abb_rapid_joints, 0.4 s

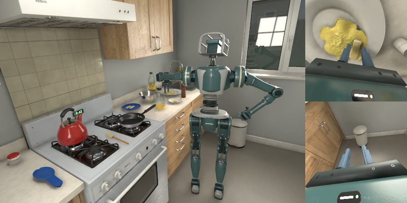R joints 22 66 -116 116 -65 -83 -46, 242 -304 796, 91 -2 -42, -4 -100 -2, 34. L joints 71 69 -76 71 -98 81 -132, 482 534 953, 5 5 -100, -72 70 0, 33. Torso joints 458. Base. Camera -1559 -27 1574, 88 33 -33, 33 -94 -6
T_ROB_R: MoveAbsJ [22.1,66.0,-115.7,116.0,-65.2,-82.8,-45.5], vmax, fine, tool0;
T_ROB_R: g_MoveTo 34.0;
T_ROB_L: MoveAbsJ [70.7,69.1,-76.2,71.0,-97.8,80.9,-132.4], vmax, fine, tool0;
T_ROB_L: g_MoveTo 32.9;
Set_torso [458.3];
Set_base [0.0,0.0,0.0];

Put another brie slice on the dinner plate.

T_ROB_L: MoveAbsJ [74.9,73.7,-73.8,76.6,-98.5,88.4,-120.0], vmax, fine, tool0;
Set_base [0.1,0.0,0.0];
